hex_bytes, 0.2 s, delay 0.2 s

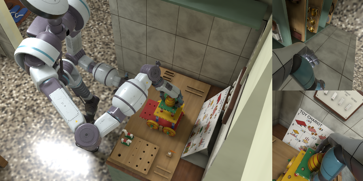R 149 1461 867, 0 100 -1, 90 -1 -44, 66, tips 21 14 153, 34 100 155, 9 101 155. L -96 1874 1320, -16 34 93, -70 -70 14, 56, tips 22 -19 153, 30 -96 155, 6 -96 154. Base. Camera 2585, -3 84 54, 100 3 0

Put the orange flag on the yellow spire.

7FC80376B80080080068D800800800800800800800800800800800800800800800870800800800800800800800800800800800800
